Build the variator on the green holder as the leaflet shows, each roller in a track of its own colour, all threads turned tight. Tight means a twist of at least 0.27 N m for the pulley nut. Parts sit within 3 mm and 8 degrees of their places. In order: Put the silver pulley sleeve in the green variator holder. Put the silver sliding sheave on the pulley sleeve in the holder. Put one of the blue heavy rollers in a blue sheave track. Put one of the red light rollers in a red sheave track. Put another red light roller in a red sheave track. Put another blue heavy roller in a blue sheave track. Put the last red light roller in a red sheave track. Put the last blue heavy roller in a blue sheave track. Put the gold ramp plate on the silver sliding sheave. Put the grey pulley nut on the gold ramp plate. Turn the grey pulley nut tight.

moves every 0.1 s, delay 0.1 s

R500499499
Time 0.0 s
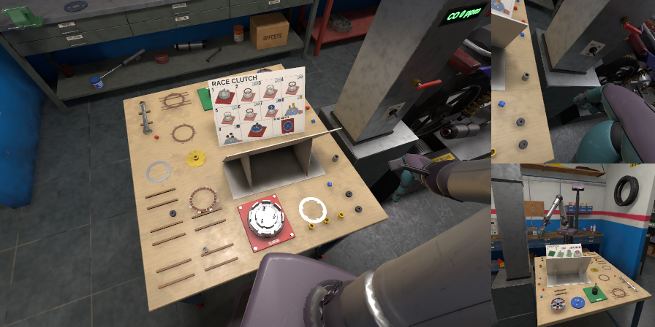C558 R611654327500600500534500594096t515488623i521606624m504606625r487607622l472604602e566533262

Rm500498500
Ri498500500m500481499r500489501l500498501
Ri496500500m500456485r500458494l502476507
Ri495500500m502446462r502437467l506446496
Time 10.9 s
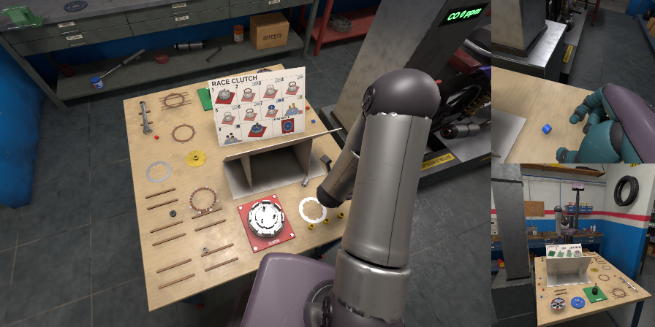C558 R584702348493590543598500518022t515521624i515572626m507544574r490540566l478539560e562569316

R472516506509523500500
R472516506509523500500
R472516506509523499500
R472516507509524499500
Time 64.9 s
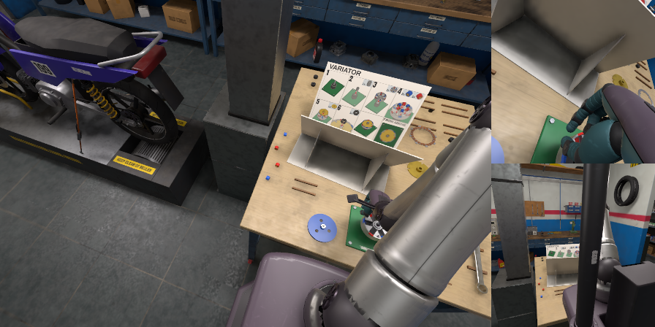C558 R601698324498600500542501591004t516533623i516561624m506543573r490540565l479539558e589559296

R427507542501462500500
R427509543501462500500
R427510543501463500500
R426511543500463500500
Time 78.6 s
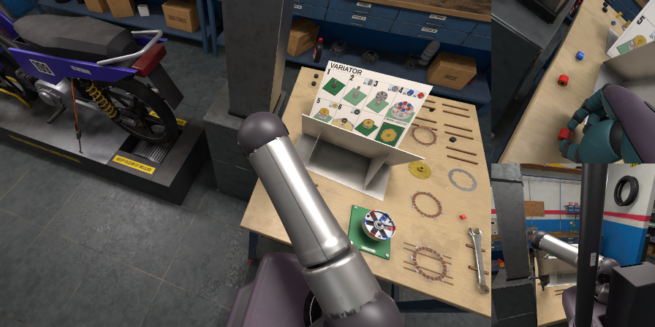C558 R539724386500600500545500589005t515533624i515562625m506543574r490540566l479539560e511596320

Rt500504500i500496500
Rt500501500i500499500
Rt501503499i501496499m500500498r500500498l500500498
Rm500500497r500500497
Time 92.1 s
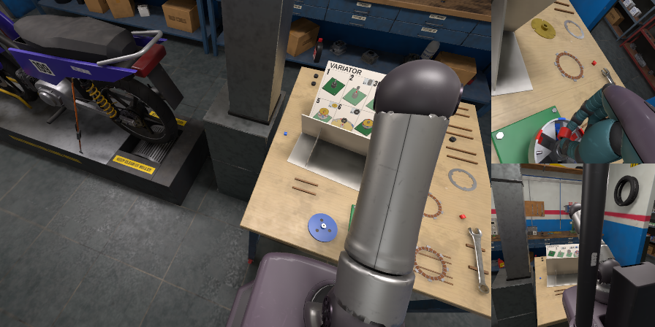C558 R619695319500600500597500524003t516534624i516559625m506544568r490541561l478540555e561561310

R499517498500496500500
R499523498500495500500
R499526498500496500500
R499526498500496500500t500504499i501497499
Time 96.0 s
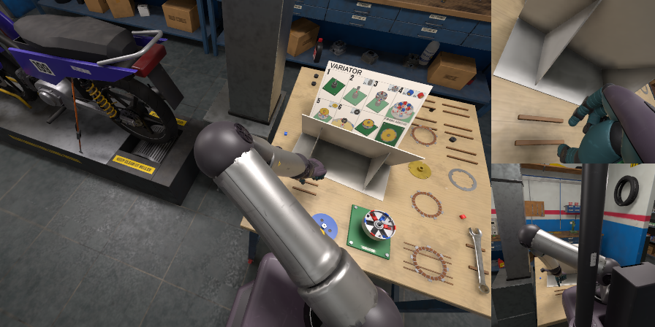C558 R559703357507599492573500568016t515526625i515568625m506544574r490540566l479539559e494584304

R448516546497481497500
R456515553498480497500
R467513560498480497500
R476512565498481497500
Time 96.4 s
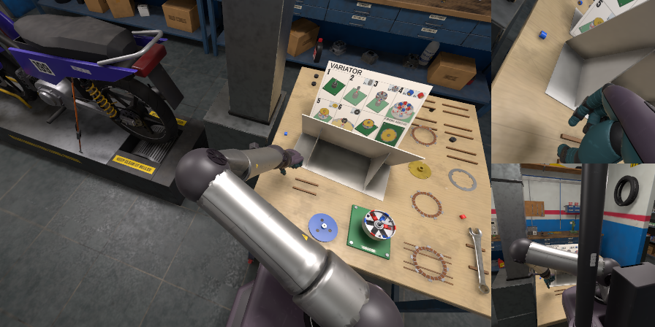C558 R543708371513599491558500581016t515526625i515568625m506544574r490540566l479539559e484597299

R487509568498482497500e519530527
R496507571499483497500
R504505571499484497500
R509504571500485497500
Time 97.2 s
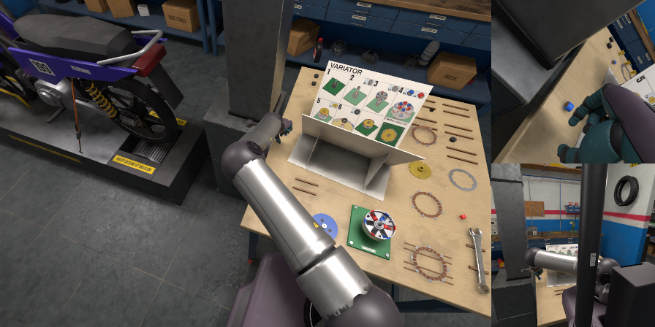C558 R542713415522597493527501596016t515526625i515568625m506544574r490540566l479539559e502615317

R516499544501493499500
R512499531501495499500
R507499517
R504499507501498500500
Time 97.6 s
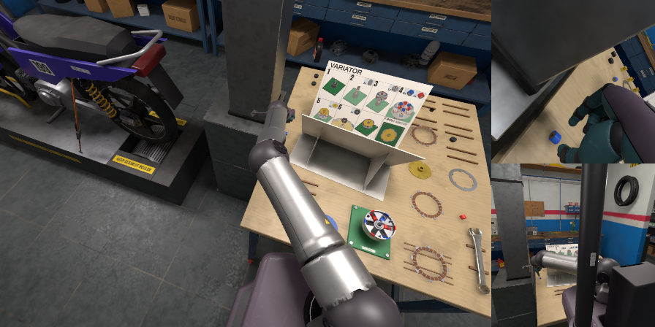C558 R547713429525597494520501598016t515526625i515568625m506544574r490540566l479539559e517624324

hold
hold
hold
hold
hold
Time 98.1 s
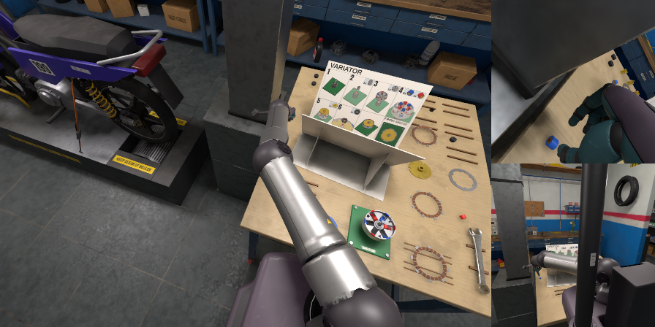C558 R547713431525597495519500598016t515526625i515568625m506544574r490540566l479539559e519626325

R501498498
R501497498
hold
hold
hold
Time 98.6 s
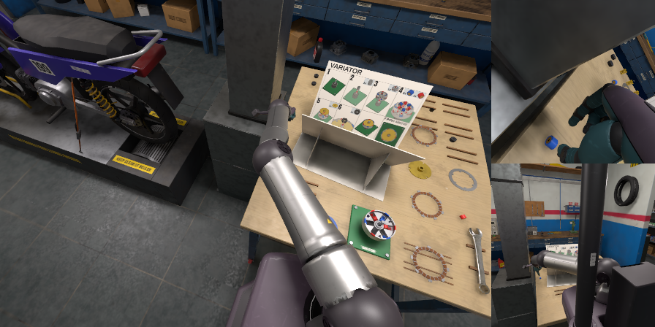C558 R547713431524597495519500598016t515526625i515568625m506544574r490540566l479539559e519625325

R502503498
R504508498
R506517497500501500500
R508524496
R508528496
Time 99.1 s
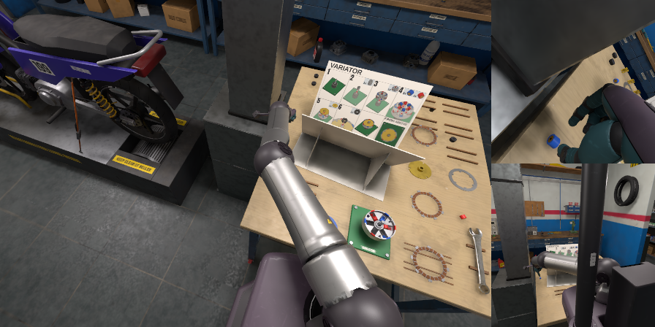C558 R548716430524597495519500598016t515526625i515568625m506544574r490540566l479539559e520627325

R508527496t500506500i500495500
R507521497
R505514497t500506500i500495500
R503507498t500505500i500495500
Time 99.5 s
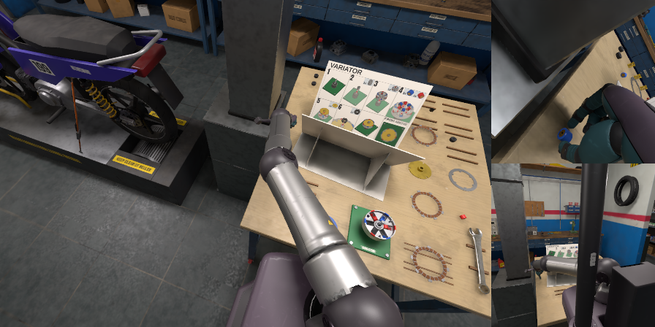C558 R551724430525597495520500598008t515531625i516564625m506544574r490540566l479539559e524634325

Rt500505500i500495500
Rt500502499i500498499
Rt501506498i501494498m500500498r500500498l500500498
Rm500500497r500500497
Rt501507498m500500497l501500497
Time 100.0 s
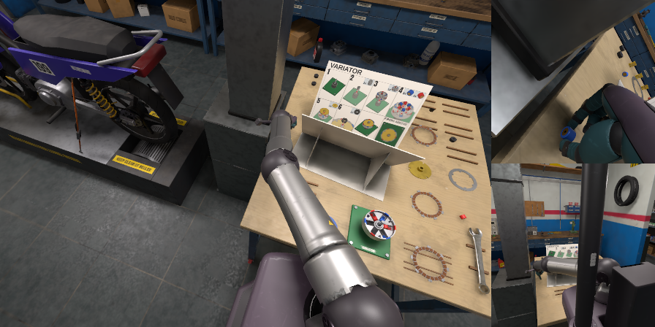C558 R551725430524597495520500598006t515532625i515562625m506544574r490540565l479539559e525636326

R501499498m500500497r500500497
R500497498m500500497r500500497l501501498
R499493498
R496486496m500500497r499501498l500501498
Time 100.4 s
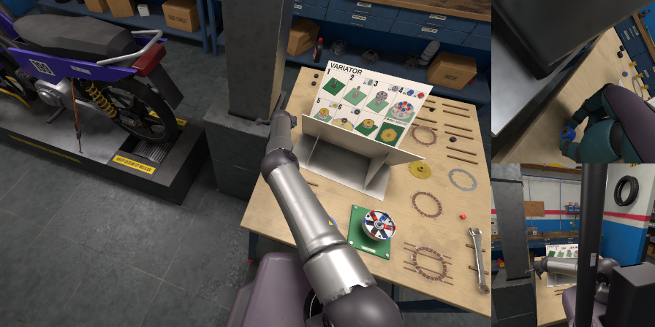C558 R551725430524597495520500598005t515533624i516562625m507544569r491540561l479540555e525635325

R493478493t500504499i500495499e481480498
R489472483m500500499e467467493
R485468472r500501500e458457490
R481469458500499500500m500500501l500500501e452446484
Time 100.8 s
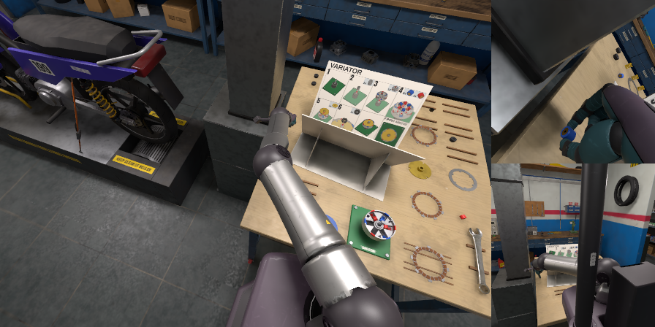C558 R549719427524597495520500598005t515533624i515562626m507544567r490541560l479541554e519630325

R478472446
R478475438500498500500
R478477433499497500500
R480477432499497500500
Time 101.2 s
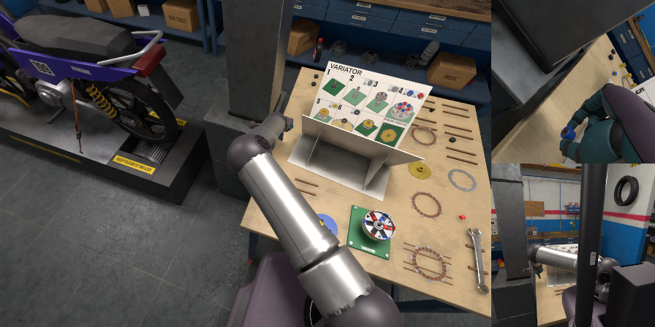C558 R542711412524597496518499598005t515533624i515562626m507544568r490541560l478541555e505612319

R481477431499496500500t500505499i501494498
R485476431499495500500
R490476431499494500500t500506498i501494498m500500499l500500499
R502477434499492500500r500500499
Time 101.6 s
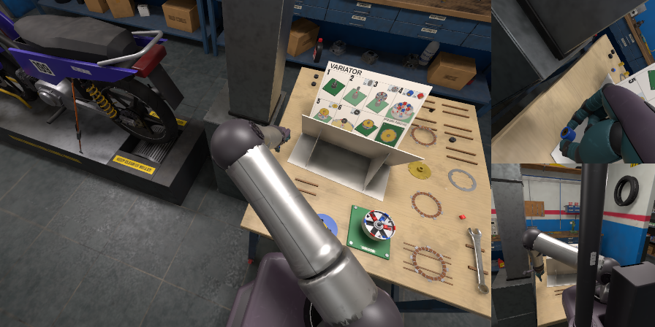C558 R536704391524597497514499599006t515533624i515561625m507544568r490541560l478541555e499591311

R513480438499490500500
R530486447499487500500
R543493457499485500500
R555501469500484500500
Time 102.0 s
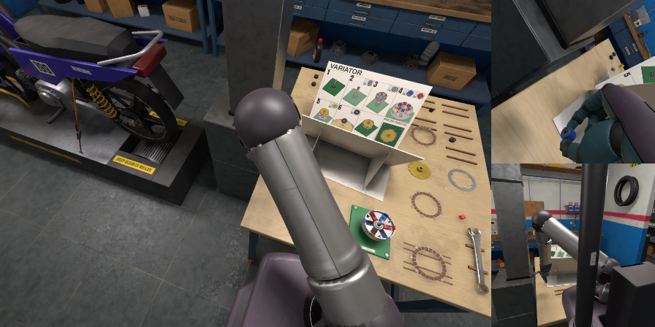C558 R541699373525597499503500600005t515533624i515561625m507544567r490541559l478541554e511571308

R561508477500484500500
R565514481500485501500
R566518482500485501500
R567521481500486501500
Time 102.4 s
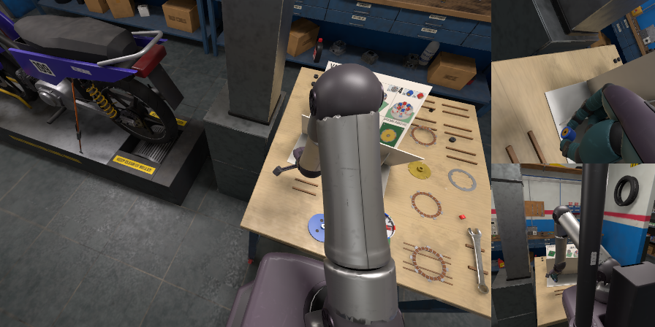C558 R559701366526597503486501599005t515533624i516561625m507544567r490541559l478541554e539566314

R566523478500487501500
R564525474501487501500
R561526470501488501500t501505499
R554527469501489501500
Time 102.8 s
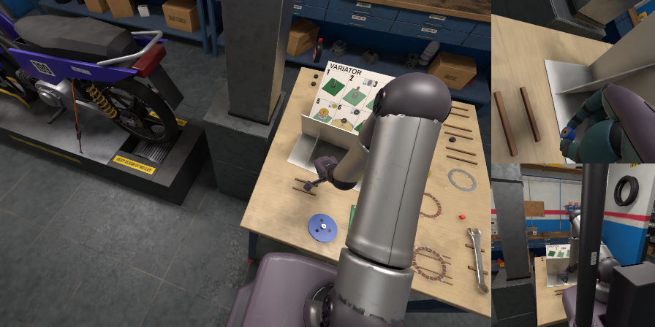C558 R579709359525597507472501596005t515533624i515561625m507544567r490541559l478541554e567570315

R546529471500491501500
R533530477500493501500i500496499
R522530484m500500501r500500501l501500501
R512527491500497500500
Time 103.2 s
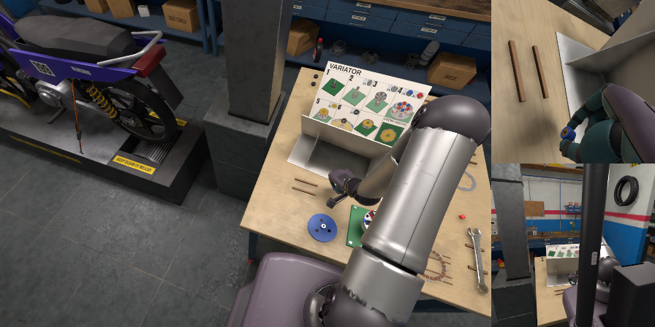C558 R592718352523597509463500593006t515532624i515561625m507544567r490541559l478541554e587579312

R505523495t501505499
R501517497
R500510499t501504499i501496499
R500505499t500501500i500499500
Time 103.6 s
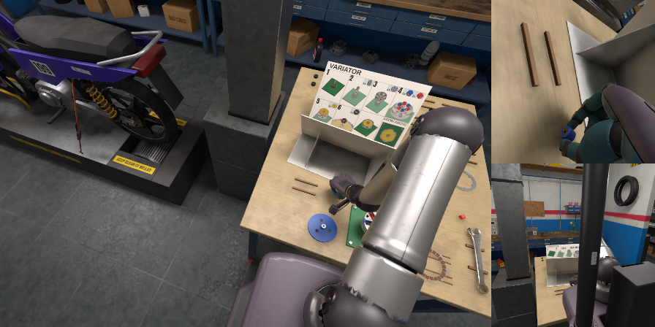C558 R594725350523597509461500592006t515533624i515562625m507544568r490541560l479541555e591586314

Rt500499500i500501500
Rt500497500i500503500
Rt500496500i500504500
hold
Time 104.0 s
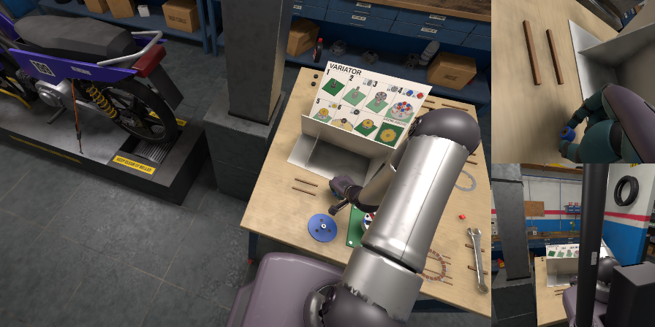C558 R594726350523597510461500592009t515530624i516564625m507544568r490541560l479541555e591588314

Rm500500502r500500502l500500502
Rt500499500m500499504r500498503
Rt500497500i500502500r500499504
Rm499499503r500499503l500500502
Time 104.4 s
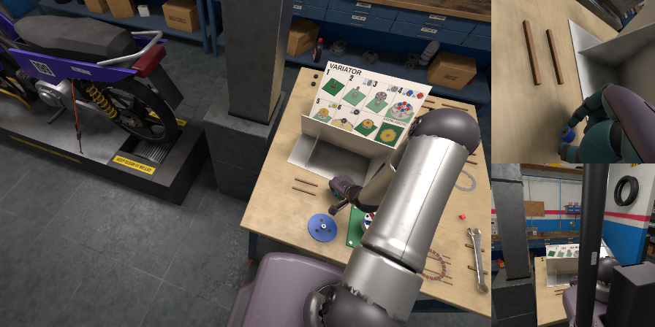C558 R595726350523597510461500592013t515528625i515567626m507543571r490540563l478540556e591588314

Rm499500502
Rm500500502r500500502
Rl500499501
hold
hold
Rl501499501
hold
R499500499
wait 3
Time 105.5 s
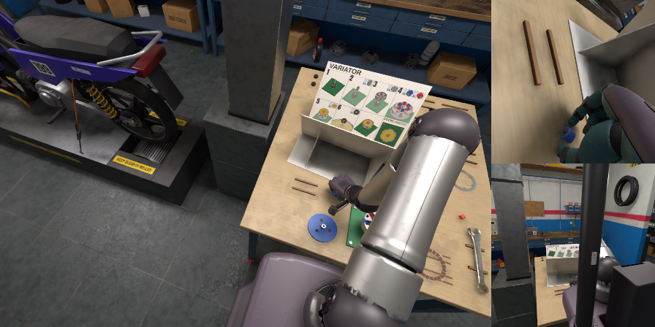C558 R594726350523597510461500592016t515525625i516568626m507543574r490540566l479539560e591588314

R500496500
R500492500500502500500t500502500i500498500
R500484500500505501500t500506499i500493499m500501499r500501498l500501498
R500479500500511502500t500501500i500498500m500501501r500501500l500501500
R501475500500519503500
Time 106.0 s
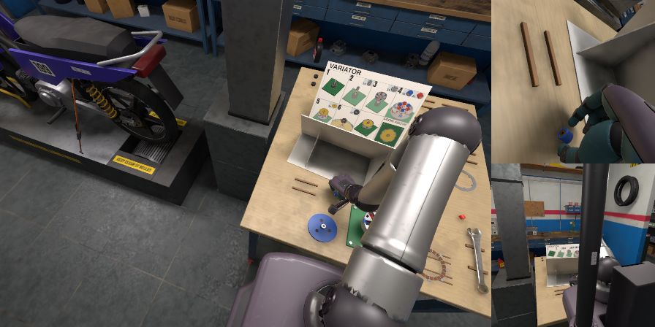C558 R594724350523597509462500593012t515528624i516566626m507543573r490540566l479539559e590586314

R502475500499526504500t500498500r500500501l500499501
R502479499499532505500i499501500
R501483499499536506500
R501487499500539506500
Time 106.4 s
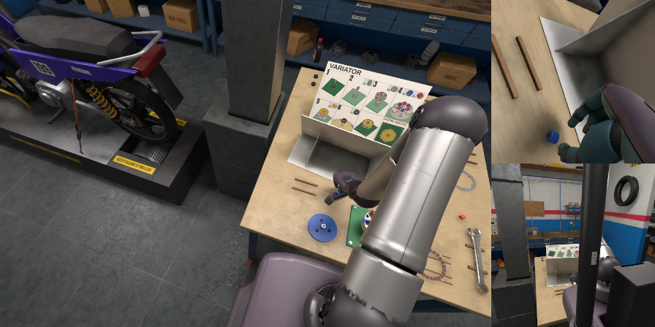C558 R595717350521598503485500599013t515527624i515566626m507544575r490540566l479539560e585579313

R501490498501540506500
R501492498501540505500
R501494498502540505500
R501495498503540505500
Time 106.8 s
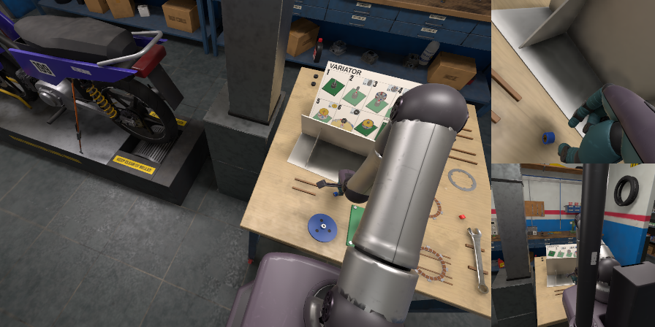C558 R595714350513599496527500596014t515527624i515566626m507544575r490540566l479539560e575575316

R501496499504540505500
R501496499504540505500
R501497499504539504500
R501497499504537504500
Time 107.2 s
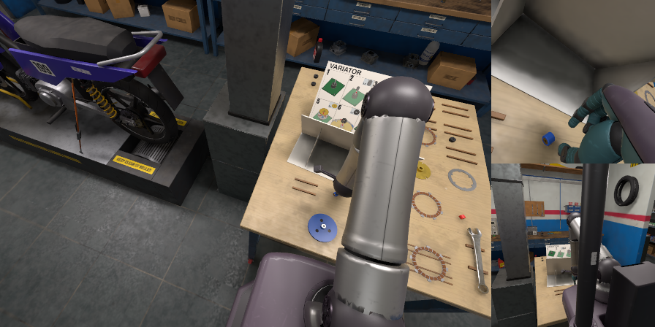C558 R595712350506600496565500576014t515527624i515566626m507544575r490540566l479539560e563575319

R501497500504533503500
R500498500503526502500
R500498500503518501500
R500499500502511500500
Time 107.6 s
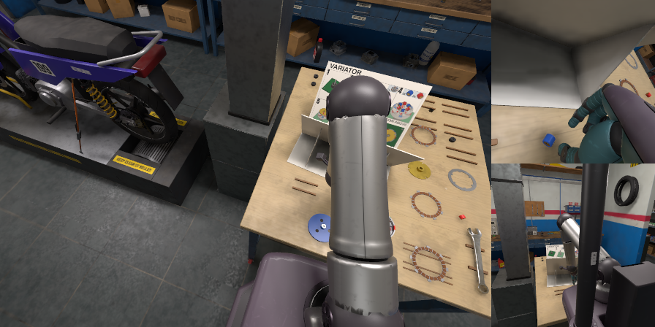C558 R595712350500600498588500547014t515527624i515566626m507544575r490540566l479539560e548576321

R501499499
R501500499500502500500
hold
hold
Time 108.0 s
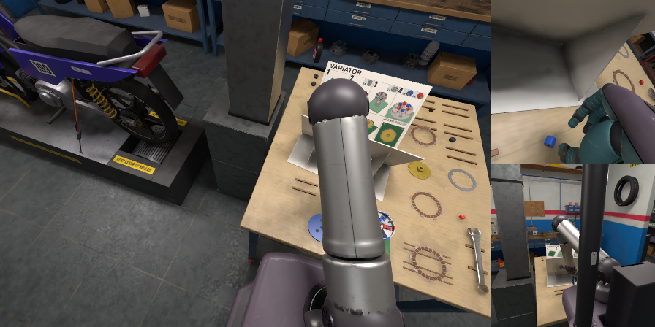C558 R595712350500600500592500539014t515527624i515566626m507544575r490540566l479539560e542578322

hold
R500503498
R501509498
R501518497500501500500
R501525498
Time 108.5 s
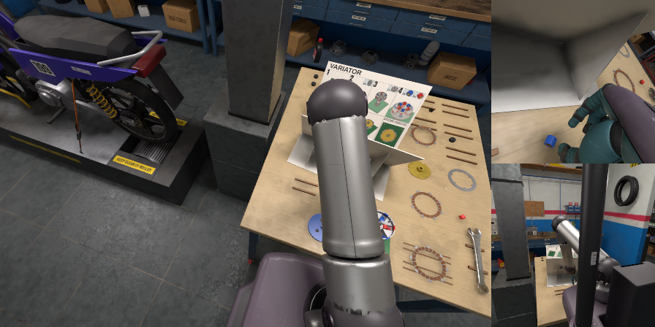C558 R595713350500600500592500539014t515527624i515566626m507544575r490540566l479539560e542579322

R501529498501502500500
R501528498t500504500i501494500
R501522498
R501515498t500504500i501494500
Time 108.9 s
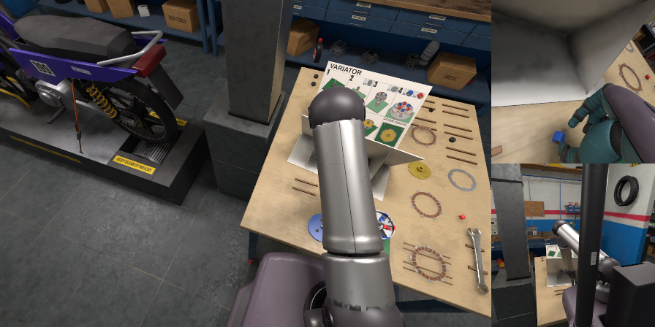C558 R595721350500600500593500537012t515528624i515565626m507544575r490540566l479539560e545586325

Rt500504500i501494500
Ri500494500
R500501499t500501500i500497499
Rt500503499i500495498m500500499r500500499l500501499
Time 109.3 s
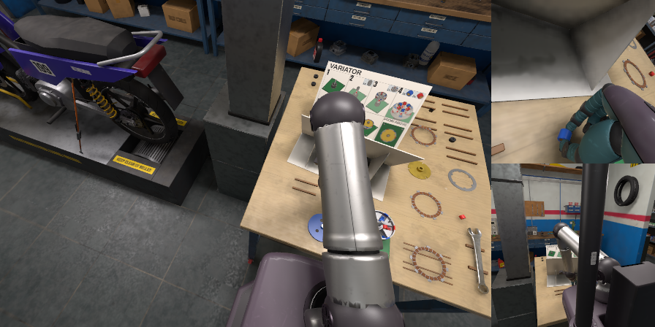C558 R595725350500600500593500537005t515532624i516558626m507544575r490540566l479539560e546589327

R500500499t501504499m500500497r500500497l500501498
Rt501506499i501495499l501500497
Rm500500497r500500497l501500497
R501497499t500505499m500500497r500500497
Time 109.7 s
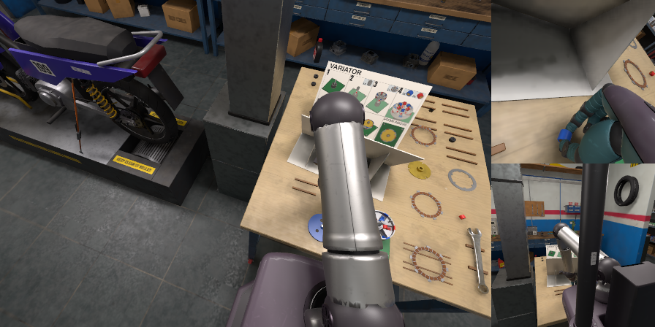C558 R595725350500600500593500537004t515532624i516557625m507544573r490541564l479540558e546589327

R501493498m500500497l500501498
R502484496
R504475493
R509464485m500500499r499501499
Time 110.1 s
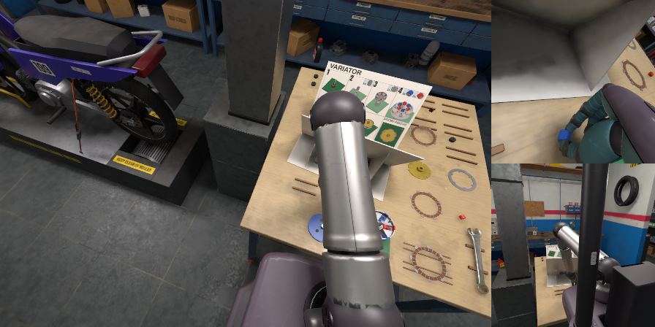C558 R595723349500600501593500537003t515533624i516557626m507544569r490540561l479540555e546588326

R515456475
R521451462500501501500
R526449451
R528449443499502500500
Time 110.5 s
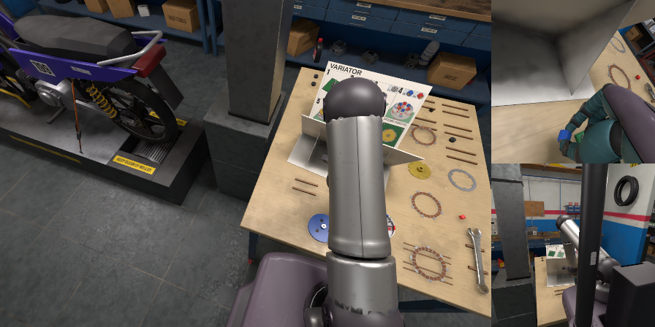C558 R599711343500600501593500537003t515533624i516557626m507544568r490541561l479540555e550575321

R530452438500503500500
R531461435500505500500
R534471434500506500500
R535486440499506500500
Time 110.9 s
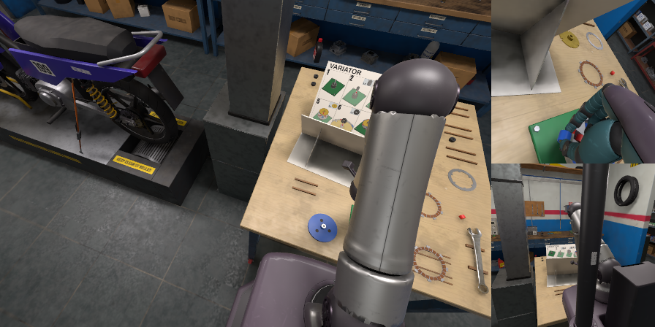C558 R608696326500600501594500534003t515533624i516556626m507544568r490541561l479540555e562559309

R534498448499506500500
R528507462500506500500
R521511474500505500500
R512509486
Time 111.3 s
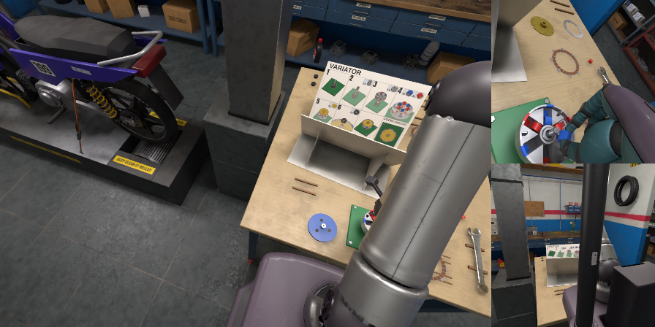C558 R618693309500600500596500528003t515533624i516556626m507544568r490541561l479540555e575556301

hold
R502501497
hold
Rt501505499i500495499
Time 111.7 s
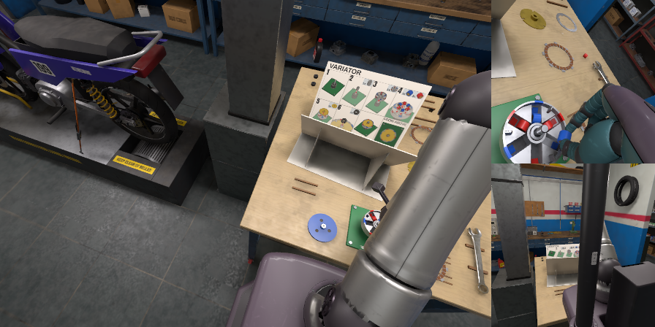C558 R621696306500600500597500525002t515533624i516556626m507544568r490541561l479540555e579558300

hold
R500500499
R500502499500501500500
R501506499500503500500
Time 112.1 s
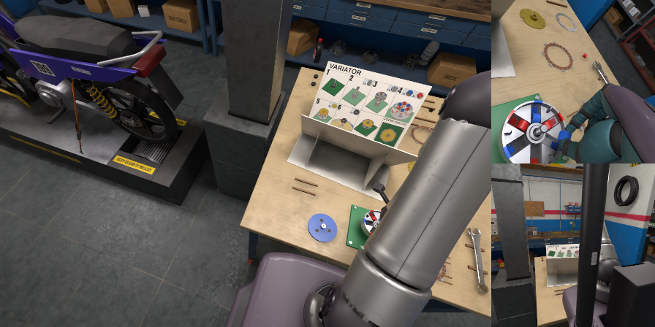C558 R621696306500600500597500525002t515534624i516556626m507544568r490541561l479540555e580558300

R502512500500505500500
R503517500500507500500
R503521500500507500500
R502524499500506500500
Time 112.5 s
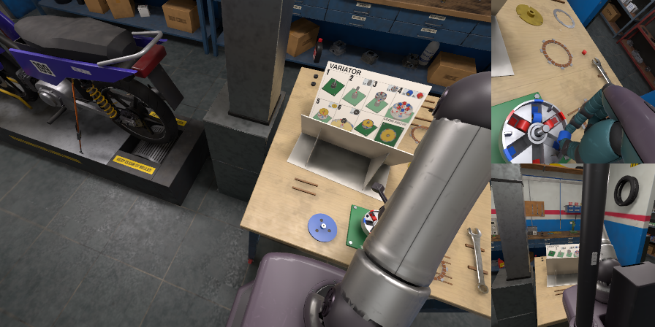C558 R622699306500600500598500521002t516534624i516556626m507544568r490541561l479540555e580561303

R501522499
R500519499t500504499i501497499
R500513499t500501500i500499500
R500509499t500499500i500501500
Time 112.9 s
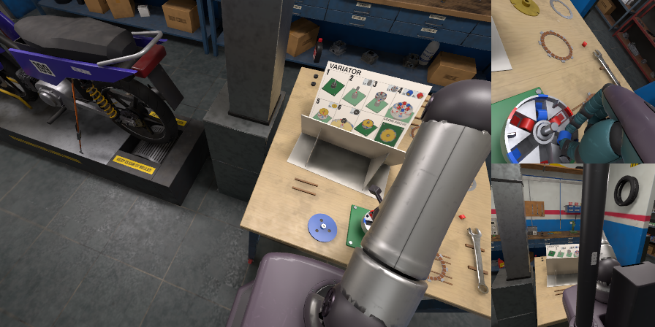C558 R622706306500600499599500516002t515534624i516556626m507544568r490541561l479540555e582568308

Rt500497500i499503500
Rt500495500i499505500
Rt500495500i499508499m500500502r500500502l500500502
Rt500497500i499508499
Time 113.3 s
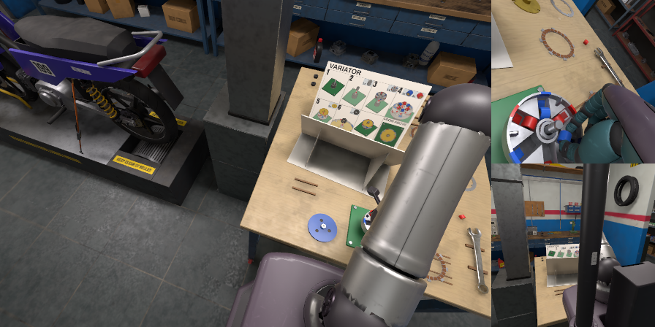C558 R622708306500600500599500516006t515530624i516558626m507544568r490541561l479540555e583570309

Rt500502500i499508499m500500502r500500502
Ri500503500m499500502r500500502l500500502
R500499499t500505499i500497500m499499504r500499503l501499503
R500495499t500506499i500494500m500499501r500499500l501499500
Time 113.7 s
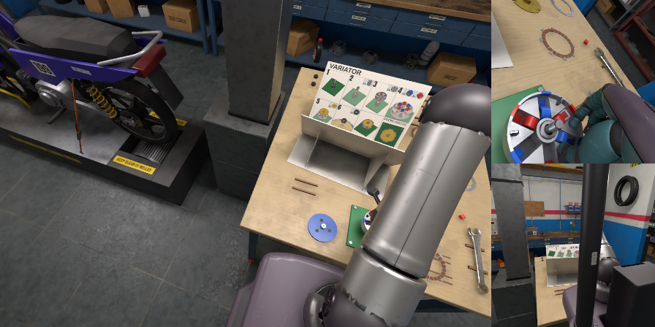C558 R622708306500600500599500516012t515529625i515566625m507544571r490541563l478540557e583570309

R501489499t500504499i500495499m500500498r500500498l501500498
R503479498500498500500t500502499i500497499m500500497r500500497
R508472498499495500500t500494501i500505501m500500502r500500502l500500502
R520470499496489499500r500500502l500499503
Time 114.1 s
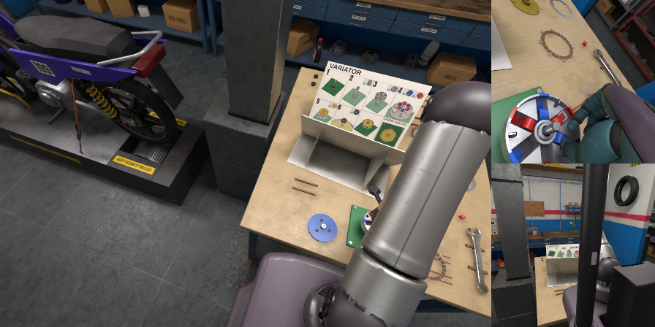C558 R623705306500600500599500516003t515534623i516560624m506543570r490540563l479540556e582567307

R532473500494483498500r500500502
R548482504491475497500m500500502r500500502
R559493508489470495500t500499500r500500501
R568503514488466494500
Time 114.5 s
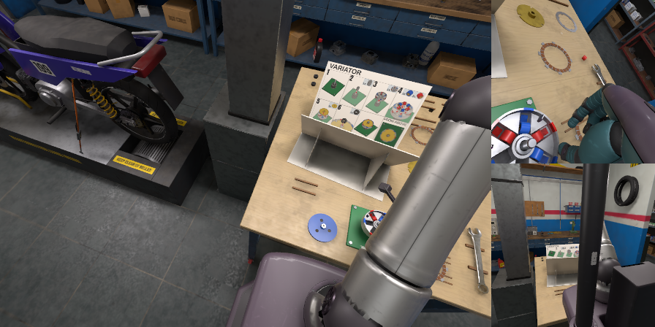C558 R631697306502600494595500531012t515528625i516566626m506543574r490540565l479539559e583560301

R572511518488464492500
R573516521489463491500
R573519522490463490500
R571521523492463489500
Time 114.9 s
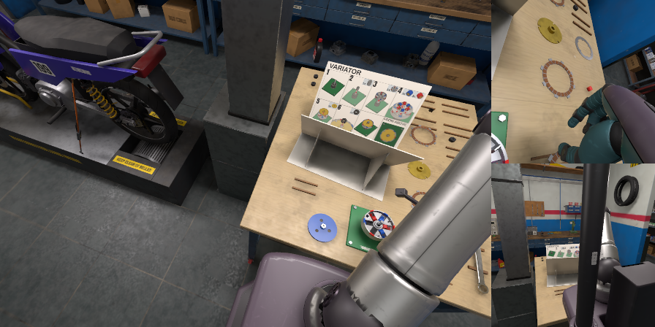C558 R653699311513598484577500564012t515528625i516566626m506543575r490540566l479539559e596565296

R569522522493463488500
R566522521494463487500
R563521519496464487500
R553518514497469488500e549545443
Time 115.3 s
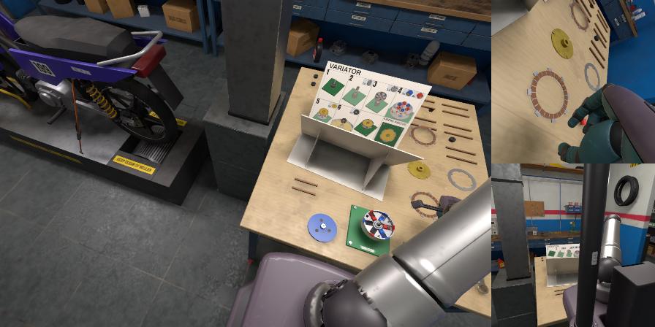C558 R675706319531594483545501589012t515528625i516566626m506543575r490540566l479539559e613577286

R543514510499474490500
R536510507500478491500
R534508506501479491500e524538457
R536508504501477490500e515538484
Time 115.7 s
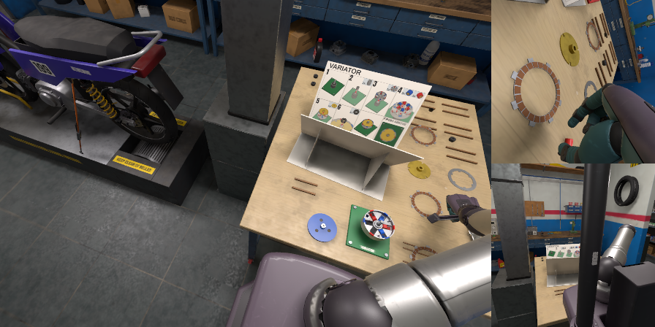C558 R690711323545589492516501599012t515528625i516566626m506543575r490540566l479539559e627590269

R533508504501477491500
R525508503500480493500
R516506502500485495500
hold
